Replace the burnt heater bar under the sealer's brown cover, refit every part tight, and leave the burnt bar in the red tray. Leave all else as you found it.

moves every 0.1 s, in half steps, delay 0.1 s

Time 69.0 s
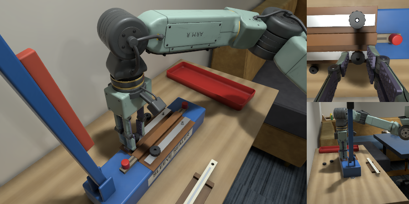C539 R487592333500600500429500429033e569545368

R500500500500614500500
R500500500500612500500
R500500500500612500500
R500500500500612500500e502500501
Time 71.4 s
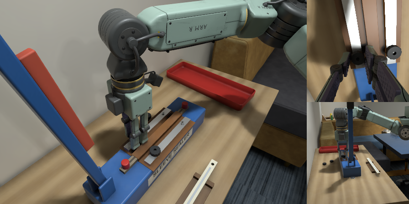C539 R487592333500600500566501425025e571537365

hold
hold
hold
hold
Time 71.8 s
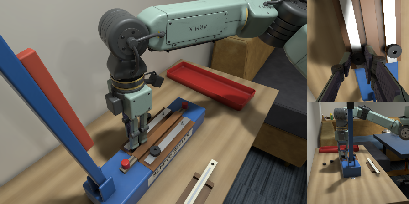C539 R487592333500600500564500423024e572536365

R500500500500454500500
R500500500500406500500
R500500500500386500500e491536511
R500500500500386500500
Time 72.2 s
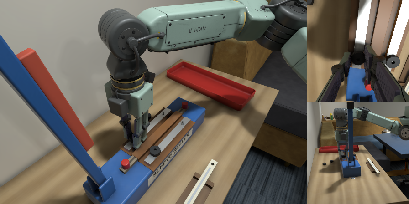C539 R487592333500600500591500458024e571539366

R502500501500388500500
R502500501500388500500
R502500501500388500500
R502500501500384500500
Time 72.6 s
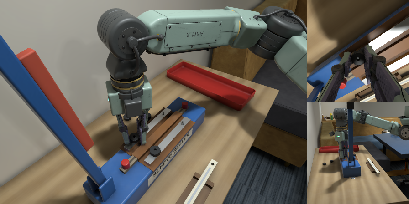C539 R487592333500600500592500538024e569545368

R502500501500384500500
R502500501502386501500e499506502
R502500501502388501500e502498501
R502500501500388500500
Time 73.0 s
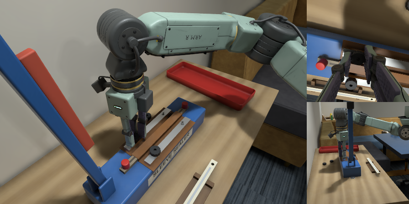C539 R487592332500600500533500595024e568549368

R502500501500386500500e500500500
R501500503500388500500e507488499
R501500503500388500500
R501500503500388500500
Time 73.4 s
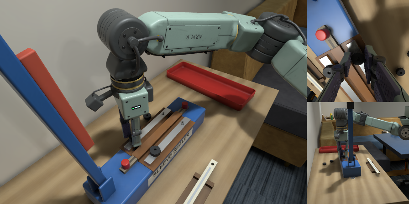C539 R487592332500600500452500588024e568548368

R501500503500386500500e503492499
R499500502500384500500
R499500502500386500500
R499500502500388500500e503492499
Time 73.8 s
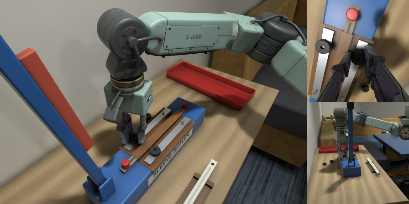C539 R487592332500600500403500522024e568548368

R499500502499388502500
R499500502499386502500
R500500500499386502500e502500501
R500500500501386503500e504490500
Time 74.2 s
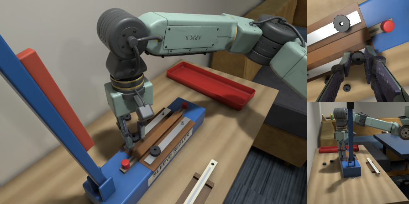C539 R487592333501600500418500443024e568550368

R500500500501386503500
R500500500500386500500
R500500500500386500500
R500500500500396500510
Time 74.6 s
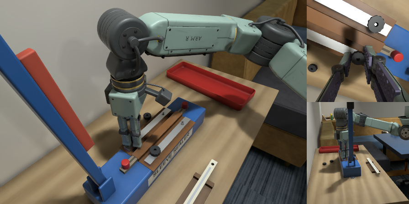C539 R487592333500600500487500401024e568550369

R500500500500432500509
R500500500500476500500
hold
hold
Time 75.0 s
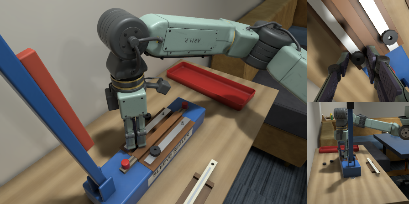C539 R487592333500600500528500404033e567553369

hold
R500500500500546500500
R500500500500592500500
R500500500500610500500
R500500500500610500500
